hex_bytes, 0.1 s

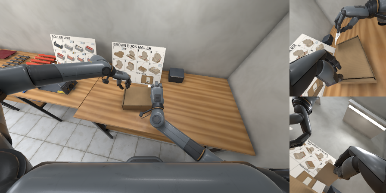R 59 471 416, 5 44 90, 0 -90 44, 0, tips 17 41 123, 24 52 125, 6 54 124, -13 48 120. L -135 505 445, -5 100 -2, -91 -6 -41, 15, tips 17 -31 124, 25 -62 125, 6 -63 125, -14 -63 121. Base. Head 0 54. Camera 645, 0 81 59, 100 0 0

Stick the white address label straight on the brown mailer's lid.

8D07DD7D87F381E7F1FFF800800800800800800800800800800800800800800800800800800D7D800800800800800800800800800800800800800800800800800
